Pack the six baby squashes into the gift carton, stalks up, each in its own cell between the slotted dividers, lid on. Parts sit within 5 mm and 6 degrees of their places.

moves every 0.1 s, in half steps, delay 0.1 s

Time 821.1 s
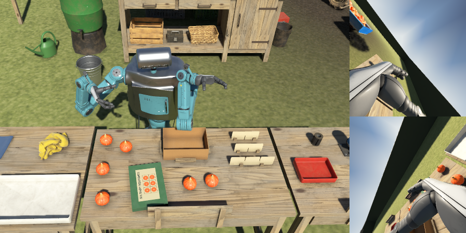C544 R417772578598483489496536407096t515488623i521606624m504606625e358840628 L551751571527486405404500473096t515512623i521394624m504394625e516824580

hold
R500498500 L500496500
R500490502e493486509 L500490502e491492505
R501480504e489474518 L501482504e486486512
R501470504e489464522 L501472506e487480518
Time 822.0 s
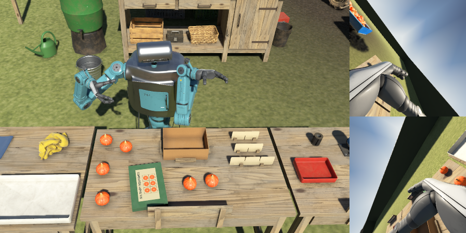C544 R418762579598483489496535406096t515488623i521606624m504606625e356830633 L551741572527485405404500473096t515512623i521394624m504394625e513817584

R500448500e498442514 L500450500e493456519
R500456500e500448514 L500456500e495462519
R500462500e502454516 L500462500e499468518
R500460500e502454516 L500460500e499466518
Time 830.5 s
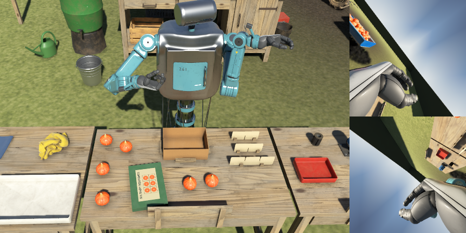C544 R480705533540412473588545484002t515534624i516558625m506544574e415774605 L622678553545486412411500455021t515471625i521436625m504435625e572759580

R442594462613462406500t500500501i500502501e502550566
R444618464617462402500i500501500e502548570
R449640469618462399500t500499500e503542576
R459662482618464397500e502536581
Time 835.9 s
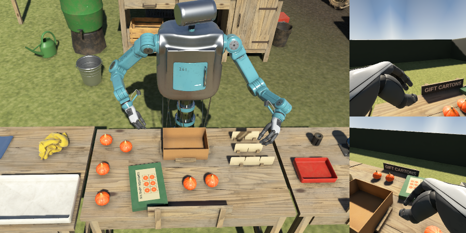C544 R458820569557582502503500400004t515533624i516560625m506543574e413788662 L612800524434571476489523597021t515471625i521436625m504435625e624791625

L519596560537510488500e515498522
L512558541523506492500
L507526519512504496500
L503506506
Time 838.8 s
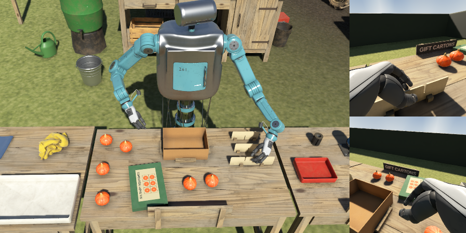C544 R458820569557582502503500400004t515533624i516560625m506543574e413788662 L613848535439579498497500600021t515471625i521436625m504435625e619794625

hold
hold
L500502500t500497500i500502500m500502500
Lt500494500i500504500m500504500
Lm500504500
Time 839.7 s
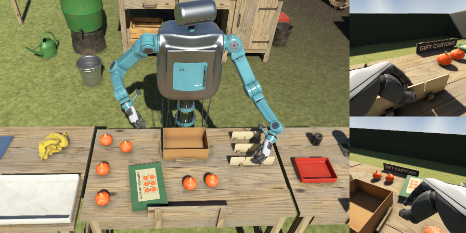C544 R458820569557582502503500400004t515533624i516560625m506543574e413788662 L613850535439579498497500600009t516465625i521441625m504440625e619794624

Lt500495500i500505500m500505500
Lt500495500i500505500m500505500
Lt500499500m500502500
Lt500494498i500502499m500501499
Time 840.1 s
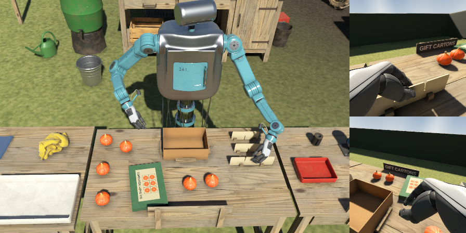C544 R458820569557582502503500400004t515533624i516560625m506543574e413788662 L613850535439579498497500600000t516461625i521445626m504445626e619794624

L500500500t500490496i500504498m500501498
L500498500t501487495i499505497m500502498
L500490500i499507497m500503498
L500478500m500504498
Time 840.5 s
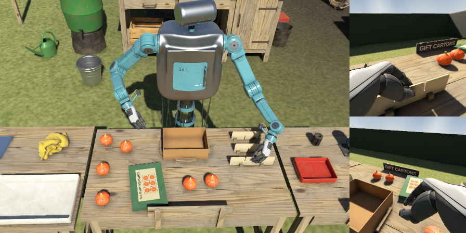C544 R458820569557582502503500400004t515533624i516560625m506543574e413788662 L613850535439579498497500600000t515459624i521445625m504445625e619794624

L498458500
L492440501
L477428506
L457422509
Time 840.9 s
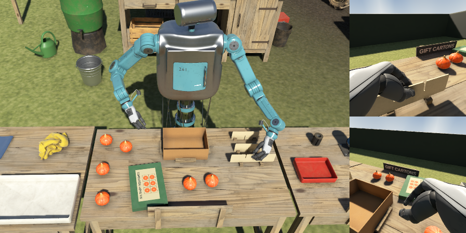C544 R458820569557582502503500400004t515533624i516560625m506543574e413788662 L613842535439579498497500600000t515458624i521445625m504445625e621794627

L435424512
L420430516
L408446522
L401462527
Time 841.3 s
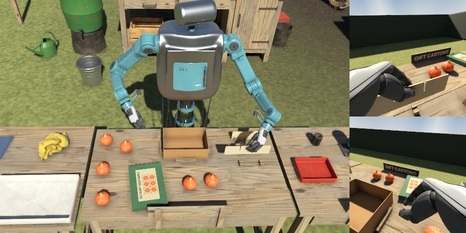C544 R458820569557582502503500400004t515533624i516560625m506543574e413788662 L601826537439579498497500600000t515458624i521445625m504445625e622796633

L396482532
R502500500 L392496536
R506504497 L391502539e448528528
R513508494 L391502539e441528527
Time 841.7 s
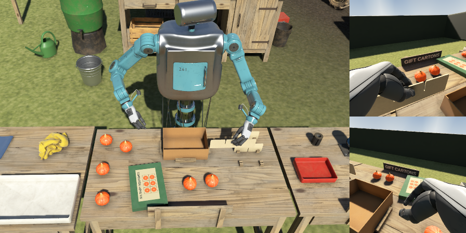C544 R458820569557582502503500400004t515533624i516560625m506543574e413788662 L579822544439579498497500600000t515458624i521445625m504445625e616800639

R527514488 L391502539500500502500e439526525
R538520484 L391504539e437522524
R542524482500502500500 L391504539e438518521
R540524484 L390502537e460510514
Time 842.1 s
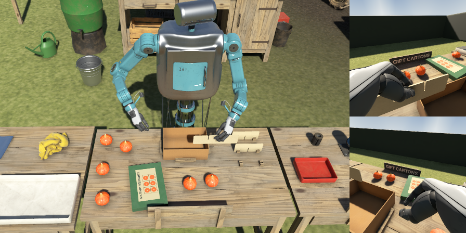C544 R464823566557582502503500400004t515533624i516560625m506543574e417793659 L553822552438579498497500600000t515458624i521445625m504445625e600807645

R530518487 L391502539e482504503
R519510491 L393502538e491502493
R510504497 L398504537e488502488
L406502532e482502485
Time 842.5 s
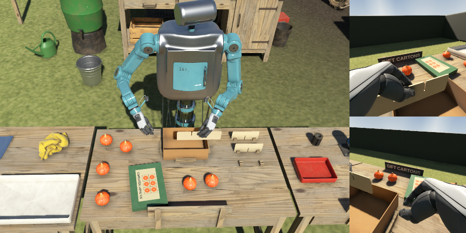C544 R469826564557582502503500400004t515533624i516560625m506543574e420795657 L533823559439579498497500600000t515458624i521445625m504445625e597807645

L431502525e487500484
L458502514e498498484
L481502507e504498489
L494500503
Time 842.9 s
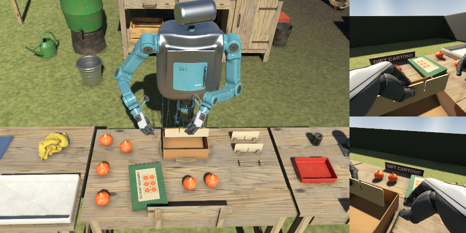C544 R470826564557582501503500400004t515533624i516560625m506543574e421795656 L518823564438579498497500600000t515458624i521445625m504445625e594808642

hold
hold
Lt500490497i500508497m501504499
L502502500498500500500
L501506504494500501500
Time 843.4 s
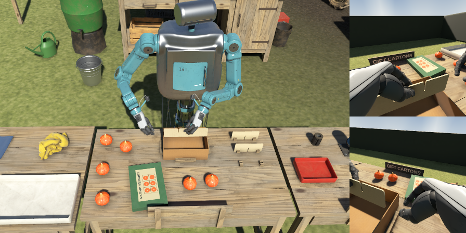C544 R470826564557582501503500400004t515533624i516560625m506543574e421795657 L517823565438579498497500600000t515458624i521445625m504445625e594807641

L501516506492500501500
L501526506492500501500
L501536504
L500544502
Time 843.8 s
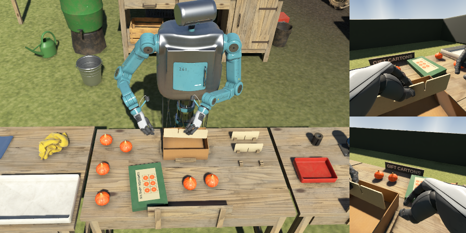C544 R470826564557582501503500400004t515533624i516560625m506543574e421795657 L518826565438578495497504600000t515459625i522446625m505445625e595808645

L500554500498498500500
R504502499 L500564500
R514508500 L498568502
R530516500 L500572502
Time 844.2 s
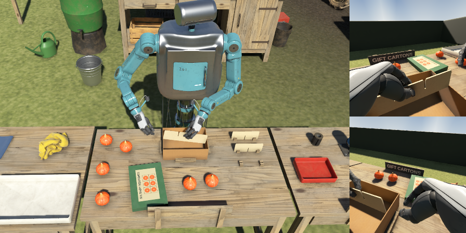C544 R470826564557582501503500400004t515533624i516560625m506543574e421796656 L518835565437577492496506600000t516459625i522446625m505445625e595808648

R546522499 L500562502
R561528501 L500550502
R567530502 L501538504
R569532502 L501536504
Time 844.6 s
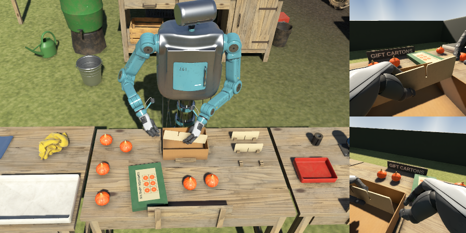C544 R481831564557582501503500400004t515533624i516560625m506543574e430801656 L517845565437577492496508600000t517459625i522446625m505445625e594808649

R561534499
R550536499 L501534506
R536538499 L501534506506500501500
R526538500
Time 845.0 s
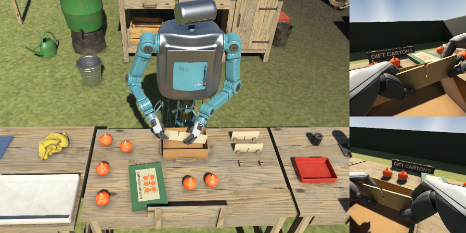C544 R491837565557582501502500400004t515533624i516560625m506544574e437804656 L518845565438578491496508600000t517459625i522446625m505445625e594808649

R520538501
R523538503m500500503
R521534505m500500504
R515524506t500501500m500499504
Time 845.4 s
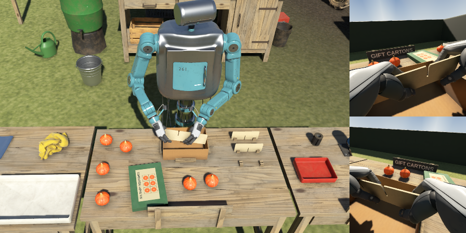C544 R495844564558582501503499400006t515532624i516560625m506546570e440805655 L518846565439579492496507600000t517458624i522445625m505447625e594808648

R511518504
R507514505m500497505
Rm500496505
Rm500495505
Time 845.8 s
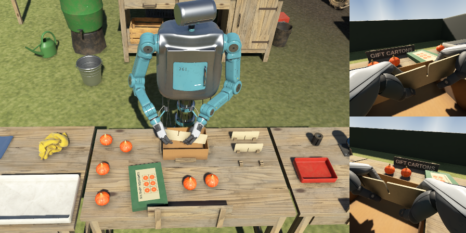C544 R496846564557582500503499400006t515533624i516560625m506548572e441805655 L518846565439579493497507600000t517458624i522445625m505447625e594808648

hold
Rt500497500i499503500m500495504 L501526506
Rm499494504 L501522506
R505508507t501497500 L501516504500498502500
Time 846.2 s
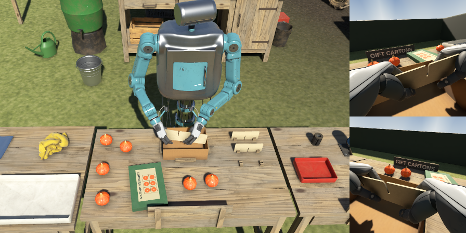C544 R496846564557582500503498400007t515532624i515561625m506547572e441805655 L518846565439579493497506600000t517458625i522445625m505447625e594808648

R505500509t501498500i500502500m500494505 L500510500
R505488509m500494505 L502502498498500502500
R507468509m500493506 L502502498t500489496i499505498
R505450507 L499500496498498502500
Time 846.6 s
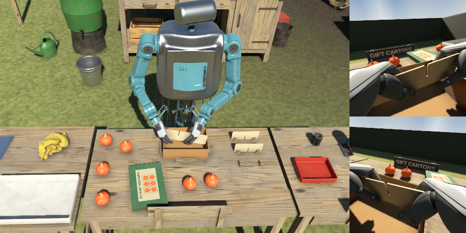C544 R497844565558582501503499400010t515528624i516563625m506544576e441805655 L518846565440580494498506600000t516460625i522447625m505447625e594808648

R501442508
R501442508t500502500m500497499
R501454506m501499498
R501470504m500503496
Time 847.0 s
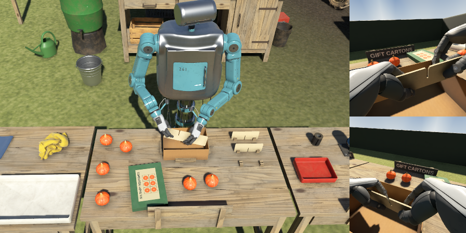C544 R498832566557582501503500400007t515529624i516563625m506539579e441805656 L518846564439579493497507600000t516458624i521446625m505445625e594808648

R500486502m500504496
Rm500504496
R500500500
hold
hold
